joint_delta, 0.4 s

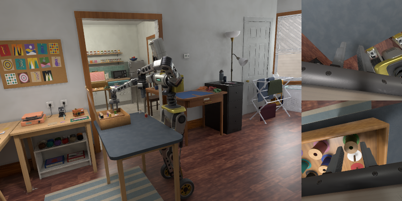R joints 75 60 -91 69 -92 74 -84, 487 -440 901, 0 0 -100, -100 -8 0, 38. L joints 135 42 -118 126 119 -76 29, 326 145 1121, 0 0 -100, -68 -73 0, 26. Torso joints 478. Base. Camera 817 1611 1416, -35 -91 -21, -93 37 -7

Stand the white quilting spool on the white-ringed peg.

R521520507534498528513500 B500500500
